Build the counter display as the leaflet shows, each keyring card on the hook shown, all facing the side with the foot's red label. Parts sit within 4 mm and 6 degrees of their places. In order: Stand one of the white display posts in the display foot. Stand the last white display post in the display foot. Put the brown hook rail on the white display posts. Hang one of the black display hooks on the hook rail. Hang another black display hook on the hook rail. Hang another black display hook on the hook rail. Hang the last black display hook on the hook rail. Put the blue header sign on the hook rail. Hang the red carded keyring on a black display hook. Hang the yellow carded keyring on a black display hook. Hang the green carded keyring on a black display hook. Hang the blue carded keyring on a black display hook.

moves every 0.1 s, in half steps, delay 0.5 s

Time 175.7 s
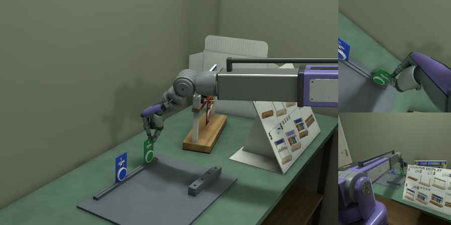C521 R489646583500600500417500556000t516542623i517554621m506536582r492529569l483531561e538593562

R503458500
R501464501
R501478501m501498497r500500498
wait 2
R507478504
R514456512m500498497
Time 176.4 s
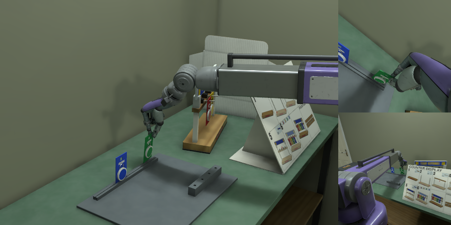C521 R489641583500600500417500556000t516542622i517554621m506536580r492529569l483531561e538589562

R525430520
R533414529500498503500
R542402535
R547400540500498503500
R549402542500496503500
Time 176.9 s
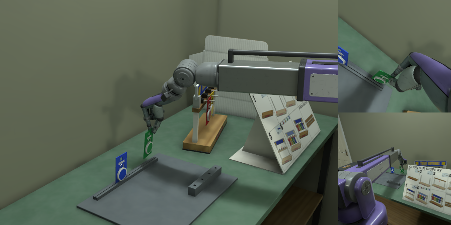C521 R489637583500600500417500555000t516542623i517554621m507535579r492529569l483531561e538586562

R550404546500496503500
R553410549500496503500
R556412552501496504500
R561416555
R564422558500496503500
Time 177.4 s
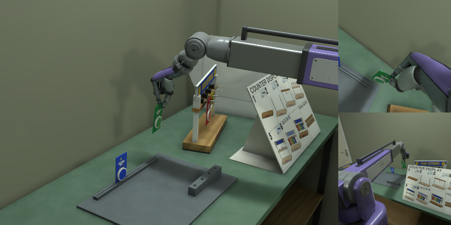C521 R498614591498600500416498554000t516542623i517554621m506534578r492529569l483531561e549564570

R568432562501496504500
R574440568501496504500
R581454572501494504500
R583468575501494504500
R586484578501494504500
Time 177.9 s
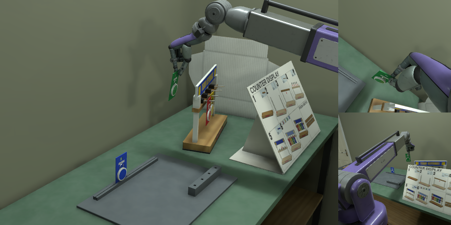C521 R510593603495600501414495552000t516541623i517554621m506534578r492529569l483531561e560550579

R586498578500496506500
R583516575500496506500
R582532574501496504500
R576548571501496504500
R570562564501496504500
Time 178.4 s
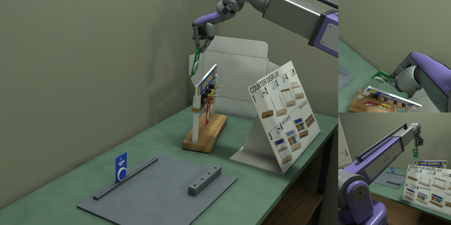C521 R529580620491600502412491547000t516541623i517554621m506534578r492529569l483531561e578540594

R561578555500496503500
R552588545501496501500
R536600535t501508497
R521604524
R501600518500500500500
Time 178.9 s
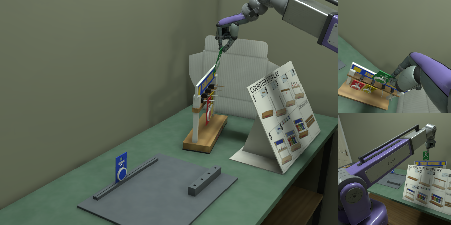C521 R550585639486599502411487544000t516541623i517554621m506534578r492529569l483531561e598546610

R484590515
R477566511
R480542505
R489518503501500501500
R497506500
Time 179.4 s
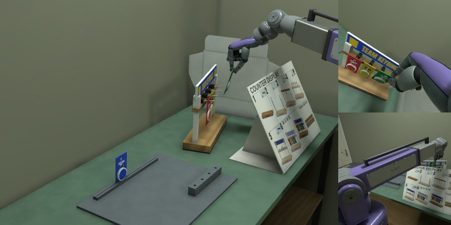C521 R561609650484599502410485541000t516541623i517554621m506534578r492529569l483531561e608566620

hold
hold
hold
hold
R499498499
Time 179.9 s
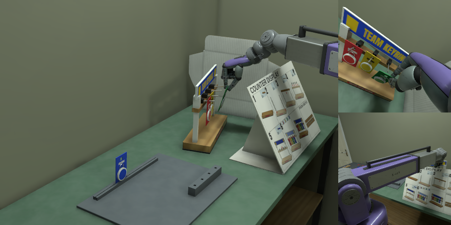C521 R556625653484599501410485541000t516541623i517554621m506534578r492529569l483531561e605579623

hold
hold
hold
R493498504503498500500
R486500508506496500500
R483500508506498503500
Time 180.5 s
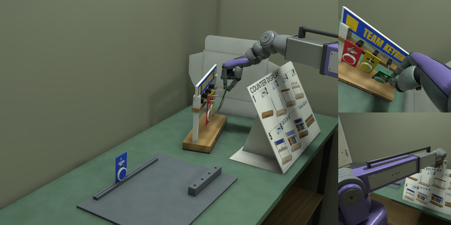C521 R556625653484599502410484541000t516541623i517554621m506534578r492529569l483531561e604579623

R484500504504500504500
R486500497504506507500
R489500491504510507500
R490500493504508510500
R489500500505502511500
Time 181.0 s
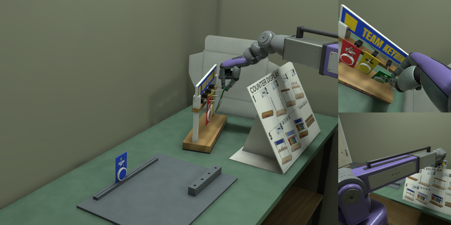C521 R554625654484599504409483539000t516541623i517554621m506534578r492529569l483531561e603580623

R487504507505498514500
R487504510507500516500
R489504508507500516500
R493506504505500511500
R496504501
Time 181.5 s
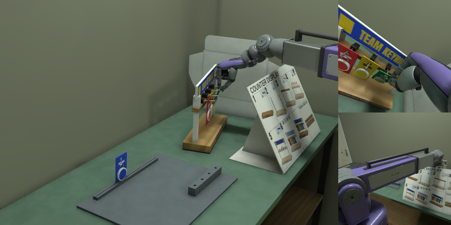C521 R550625654476597509413475542000t516541623i517554621m506534578r492529569l483531561e602583620

hold
hold
hold
Rt500504499i500498499m500500499r500500499
Rt500501500i500499500m500500501r500500501l500500501
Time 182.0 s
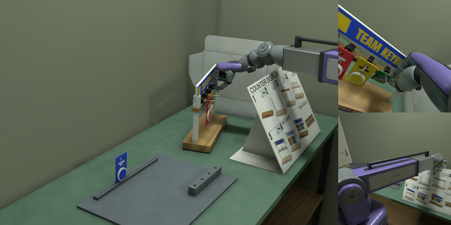C521 R547627656467594513416465541000t516541623i517554621m506534578r492529569l483531561e602587620

Rt500499500i500501500m500499500r499500500l499500500
Rm500500499r500500499l500500499
Rt500499499i500501500m500500499r500500499l501500500
Ri500501500l501500500
Rt500495499i499505501r500500501l500500501
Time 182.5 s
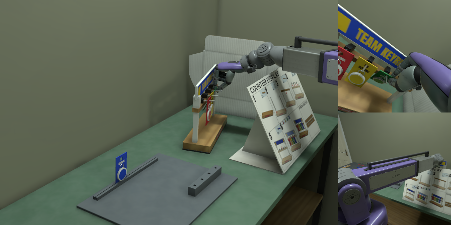C521 R546627656467593513416464541000t516541623i517554621m506534578r492529569l483531561e602588620

Rt500493500i499507502m500501504r500501503l500500502
Ri499506501m500501506r499501506
Rt499497500m500502507r499501507l501500505
Rr499501505l500502507
Rm500501503r500501503l500502507
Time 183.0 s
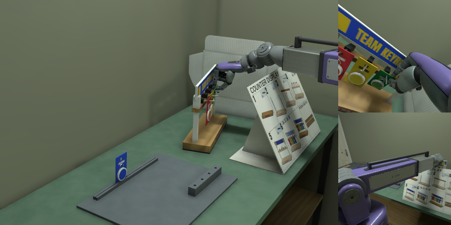C521 R546627656467593513416464541000t516539622i517556621m506534578r492529569l482530561e602588620

hold
hold
hold
hold
hold
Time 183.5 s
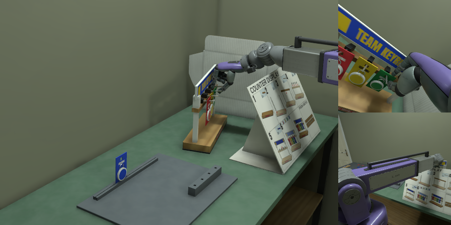C521 R546627656467593513416464541002t515532622i516563622m506536585r491531577l483531567e602588620

R509482497t500501500
R514466495
R516452493
R511444492
R499428484
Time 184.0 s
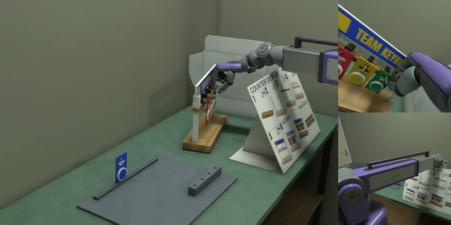C521 R546627656467593513416464541002t515532622i516563622m506536586r491531578l482532570e602588620

R485416473500500497500
R467416454499502496500
R453424440497502494500
R442444425496502493500
R434462417496502493500
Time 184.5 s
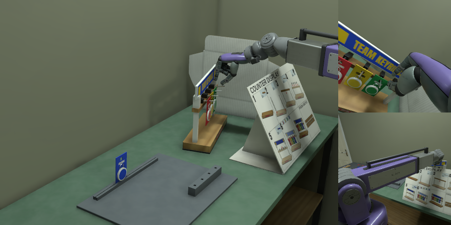C521 R549614654467593513416464541001t515533622i516563622m506536586r491531578l482532570e604577618

R431480411496504493500
R431492411497504491500
R431500411497502491500
R432506412496502493500
R432512412496502493500
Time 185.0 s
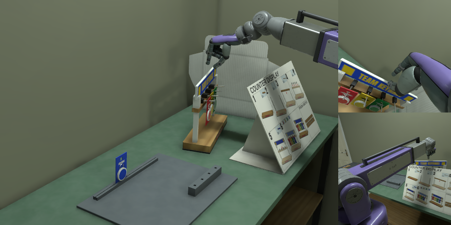C521 R538599640472595512415469543001t515533622i516563622m506536586r491531578l482532570e595563609

R432516412496502493500
R432518412496502493500
R432520412496504493500
R434522414496504493500
R434524414496502493500
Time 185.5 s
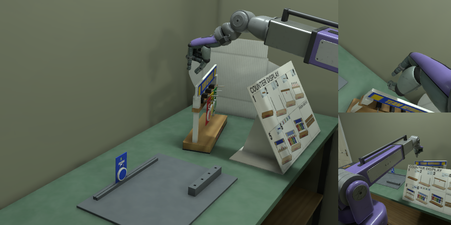C521 R520598618479597509414477546001t515533622i516563622m506536586r491531578l482532570e578559590

R434526414496502493500
R434528414494502491500
R435530415496502493500
R436532420496504493500
R435536418496504493500
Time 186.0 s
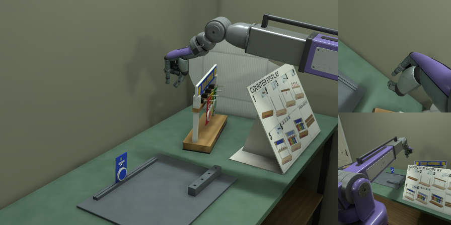C521 R502604595486599507414485549001t515533622i516563622m506536586r491531578l482532570e559561572

R436540420496502493500
R441548421496502493500
R446556430494502494500
R456566443496502496500
R468572456
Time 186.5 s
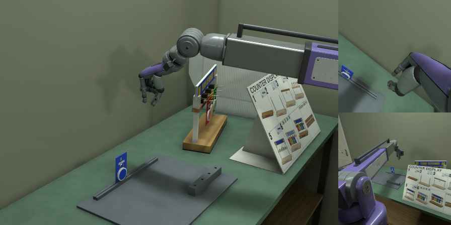C521 R485613574494600504415493552001t515533622i516563622m506536586r491531578l482532570e540566555

R485560476499500499500
R496542490
R501518501
R504506501
hold
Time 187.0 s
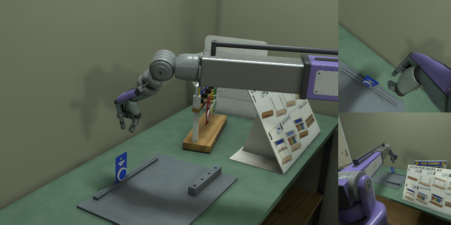C521 R471628556500600500416500554001t515533622i516563622m506536586r491531578l482532570e522576541

hold
hold
hold
hold
R504496501
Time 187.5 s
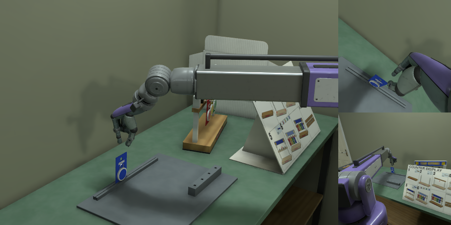C521 R469636553500600500416500554001t515533622i516563622m506536586r491531578l482532570e519584538

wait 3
R503512503500502500500
R503528503500504500500
R504538501
R503536500500502500500
R503532500
R503522500
R503510500
hold
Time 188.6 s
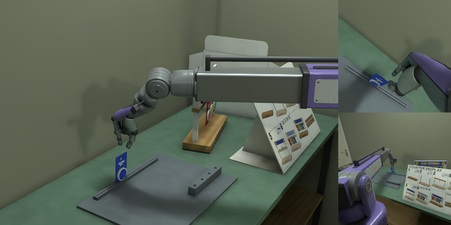C521 R469638554500600500417500555001t515533622i516563622m506536586r491531578l482532570e519586538

hold
Rt500502500i500498500
Rt500505500i501495499
hold
Rt500505500i500496499
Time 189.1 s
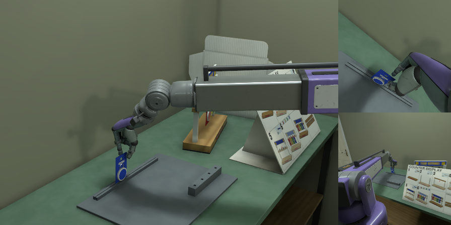C521 R469646554500600500417500556001t515533622i516563622m506536586r491531578l482532570e519593538

Rt500505500
hold
Rt500505500
hold
hold
Rt500505498i500501501
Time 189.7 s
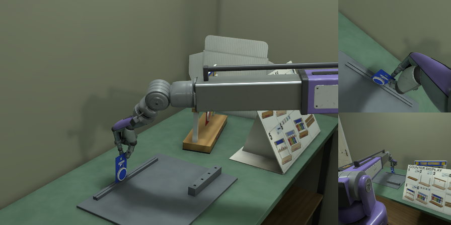C521 R469646554500600500417500556000t515539622i517557621m506536587r491531578l482532570e519593538

Rt500509496i500497499m500498496r500499496l500500498
Rt499503499i500501500m500499500r500500499l500500501
Rt499501499i500502500
Rt499505498i500498500m500499499l500500501
Rt500507497i501495499m500498496r500499496l501500497
Rl501499496
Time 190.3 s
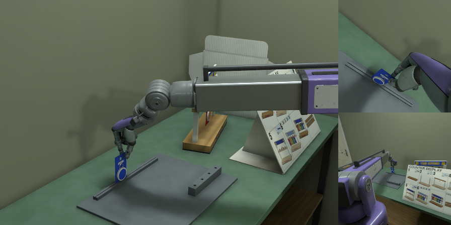C521 R469646554500600500417500556000t516541623i516557621m506537587r491531578l482532570e519593538

Rm501498496r500499496
Rm501498496r500499496l501499496
Rm500498496r500499496
Rm500498496r500499496
R503490500m500498496r500499496l501501498
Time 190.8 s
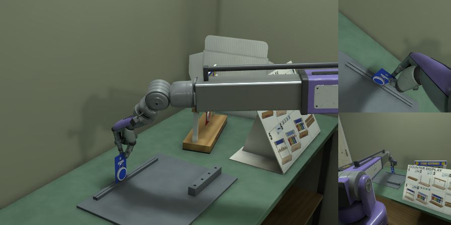C521 R469646554500600500417500556000t516542622i517557621m506537586r491531577l482532569e519593538

R503474500
R503462500i500497499m500498496r500500497
R501460501
R501470501
R504484501m501499496
hold
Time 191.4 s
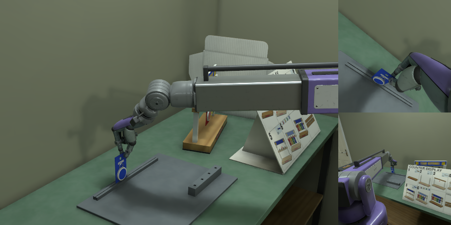C521 R469645554501600500417500556000t516542622i517556621m506536583r492529570l483531562e519592538

hold
Rm500499496r500500498
R501494501
R507480507500500503500
R515460516
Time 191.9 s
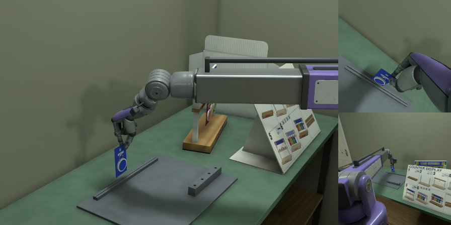C521 R469638554501600500417500556000t516543622i517556621m506535581r492529569l483531561e519586538

R529436530500498503500
R540420542
R549412553501496501500
R553410558501496501500
R554412559500496503500
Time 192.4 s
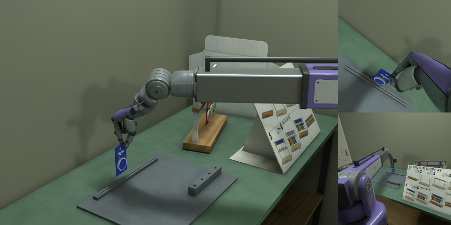C521 R470637554500600500417500556000t516543622i517557621m506535577r492529569l483531561e520585538

R557414562500496503500
R558418566500496503500
R561422566500496503500
R562426568501496501500
R565430571501494501500
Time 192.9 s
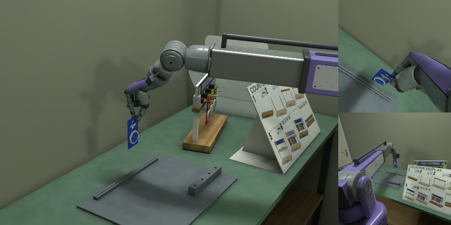C521 R479618565498600501416498554000t516543622i517557621m506535577r492529569l483531561e530570547

R567434575500494503500
R569440578500496503500
R571448579500496503500
R573454582501494504500
R575464583500494503500
